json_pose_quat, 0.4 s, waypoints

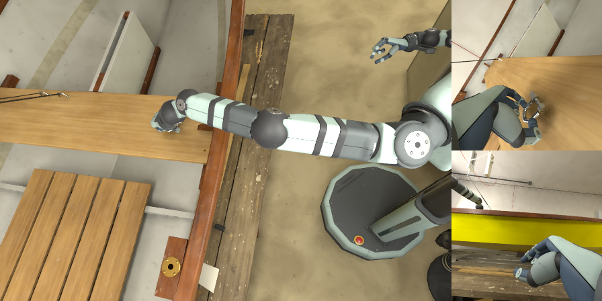R 402 -149 969, 2 90 -44, 77 26 57, 6, tips 12 26 104, 13 52 105, 5 37 62, -8 34 55. L 575 626 1110, -1 0 -100, -87 -50 1, 14, tips 14 -21 91, 14 -56 92, 6 -37 53, -9 -36 46. Camera 6 592 1917, 43 -8 -90, -55 -81 -19
{"right": {"position": [0.402, -0.149, 0.969], "rotation": [0.222, -0.367, -0.764, -0.483], "gripper": 0.006, "thumb": [0.012, 0.026, 0.104], "index": [0.013, 0.052, 0.105], "middle": [0.005, 0.037, 0.062], "ring": [-0.008, 0.034, 0.055]}, "left": {"position": [0.575, 0.626, 1.110], "rotation": [0.001, 0.865, -0.501, -0.005], "gripper": 0.014, "thumb": [0.014, -0.021, 0.091], "index": [0.014, -0.056, 0.092], "middle": [0.006, -0.037, 0.053], "ring": [-0.009, -0.036, 0.046]}}

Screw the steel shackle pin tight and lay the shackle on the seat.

{"right": {"index": [0.012, 0.053, 0.106], "ring": [-0.008, 0.034, 0.056]}, "left": {"position": [0.575, 0.625, 1.099], "gripper": 0.000, "thumb": [0.015, -0.032, 0.086], "index": [0.017, -0.044, 0.087]}}
